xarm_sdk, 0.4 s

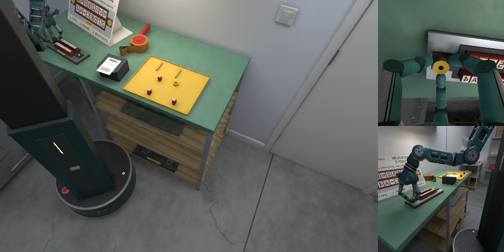R 550 -28 942, 0 0 -100, -97 -23 0, 33, tips 0 -24 152, 21 12 152, -21 12 152. Base. Camera -836 -336 1836, 52 -22 -82, -33 -94 5
arm.set_servo_cartesian([549.5, -27.9, 942.4, 179.9, 0.2, -76.7])
arm.set_gripper_position(187)
arm.move_thumb(0.0, -24.3, 151.5)
arm.move_index(21.4, 12.3, 152.0)
arm.move_middle(-21.4, 12.4, 152.2)
base.move(0.0, 0.0, 0.0)

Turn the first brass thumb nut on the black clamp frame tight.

arm.set_servo_cartesian([550.6, -29.0, 942.2, 179.8, 0.1, -26.0])
arm.set_gripper_position(211)
arm.move_thumb(0.0, -26.7, 152.2)
arm.move_index(23.0, 13.7, 152.3)
arm.move_middle(-22.6, 13.2, 152.5)
